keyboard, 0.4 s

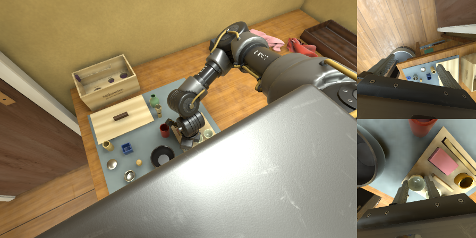R 40 696 247, 0 100 0, 23 0 97, 42. L -501 421 64, 0 100 0, 5 0 100, 110. Base. Head -30 62. Camera 739, 0 88 47, 100 0 0

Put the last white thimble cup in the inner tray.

R> s1 z15
